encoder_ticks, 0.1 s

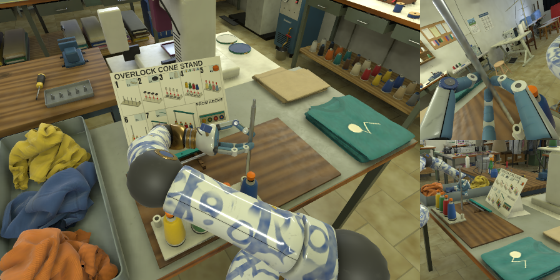R joints -47 71 -53 86 -20 99 -90, 426 -71 225, -58 -81 1, -45 32 -83, 22, tips 0 -24 147, 7 5 146, -23 9 147. Torso joints 540. Base. Camera 28 261 732, 63 -33 -70, -47 -88 -1
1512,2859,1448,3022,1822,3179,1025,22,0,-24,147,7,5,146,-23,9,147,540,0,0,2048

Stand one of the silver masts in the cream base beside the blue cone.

1512,2855,1452,3025,1827,3175,1024,8,0,-22,146,-2,-2,139,-20,11,146,540,0,0,2048
